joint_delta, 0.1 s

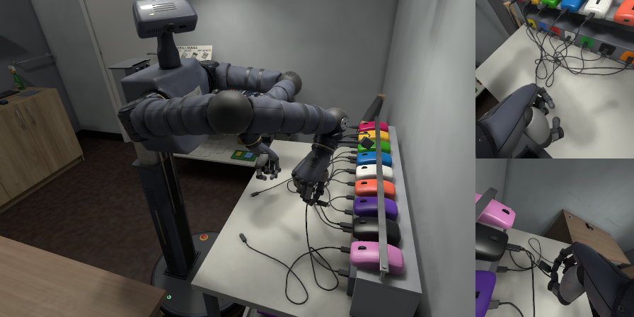R joints 105 19 -120 77 -79 108 -11, 549 -215 156, 2 -6 -100, -47 -88 4, 0, tips 18 38 106, 20 51 108, 7 45 63, -10 43 56, -22 42 51. L joints 84 6 -97 115 -116 99 -5, 386 -73 101, 6 -46 -89, -51 -78 37, 10, tips 17 -30 107, 18 -65 108, 6 -44 74, -10 -40 66, -21 -39 59. Torso joints 690. Base. Camera 599 -840 672, -32 80 -51, 94 33 -8

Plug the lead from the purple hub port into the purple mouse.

R492471496494430460388500t501509495i501492494m500500501r500500500l500500500 L500501500500500499499501t500501500i500500500m500500500r500500500l500500499 B500500500
